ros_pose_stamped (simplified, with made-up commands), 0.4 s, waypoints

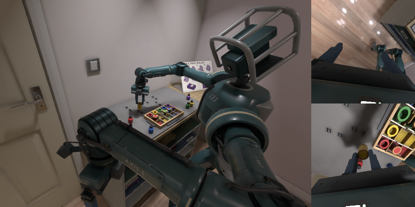R 531 -187 126, 1 0 -100, -99 -14 -1, 30. L 375 450 245, 0 0 -100, 0 -100 0, 110. Base. Camera 221 643 650, 20 -84 -51, -96 -28 8
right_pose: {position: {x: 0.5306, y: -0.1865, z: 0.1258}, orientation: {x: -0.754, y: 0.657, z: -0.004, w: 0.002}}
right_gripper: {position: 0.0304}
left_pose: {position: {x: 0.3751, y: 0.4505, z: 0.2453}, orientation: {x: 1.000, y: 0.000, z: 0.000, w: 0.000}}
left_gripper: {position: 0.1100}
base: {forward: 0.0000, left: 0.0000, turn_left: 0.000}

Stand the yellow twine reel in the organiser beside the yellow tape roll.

right_pose: {position: {x: 0.3856, y: -0.2035, z: 0.1237}, orientation: {x: -0.718, y: 0.696, z: 0.003, w: 0.000}}
right_gripper: {position: 0.0002}
left_pose: {position: {x: 0.3751, y: 0.4504, z: 0.2456}, orientation: {x: 1.000, y: 0.000, z: 0.000, w: 0.000}}
